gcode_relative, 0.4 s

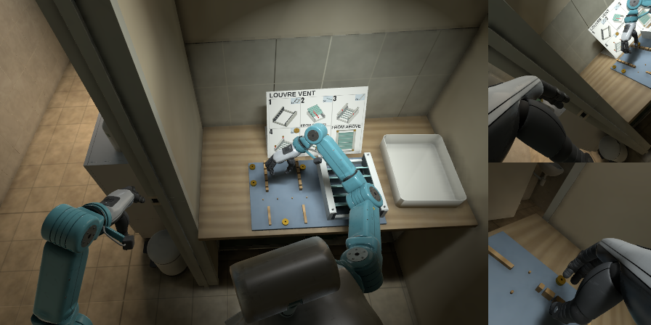R 564 -310 130, -3 13 -99, 46 88 10, 40, tips 15 20 124, 21 75 125, 4 76 125. L 434 217 509, 0 0 -100, -82 57 0, 96, tips 15 12 123, 21 -106 124, 4 -106 125. Base. Camera 1 135 1216, 51 -26 -82, -51 -86 -4

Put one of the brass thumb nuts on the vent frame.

T1 G91 G1 X48.6 Y62.5 Z-29.7 A-5.6 B-1.0 C-0.8 S39.2
T1 M100 (thumb) 0.5 3.0 0.0
T1 M100 (index) 0.0 -3.9 0.1
T1 M100 (middle) 0.0 -3.8 0.0
